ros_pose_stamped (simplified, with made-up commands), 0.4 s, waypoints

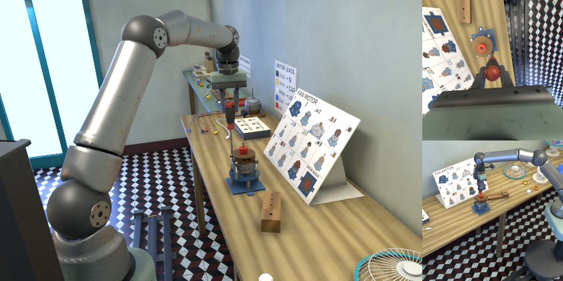R 628 -175 276, 0 0 -100, -27 96 0, 31. Base. Camera -439 -409 610, 89 25 -38, 25 -97 -7
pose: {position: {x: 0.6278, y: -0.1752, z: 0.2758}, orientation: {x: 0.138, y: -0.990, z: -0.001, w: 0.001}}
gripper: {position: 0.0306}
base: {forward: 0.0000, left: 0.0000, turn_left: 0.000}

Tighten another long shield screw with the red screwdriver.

pose: {position: {x: 0.6288, y: -0.1736, z: 0.2747}, orientation: {x: -0.304, y: -0.953, z: 0.000, w: 0.002}}
gripper: {position: 0.0216}
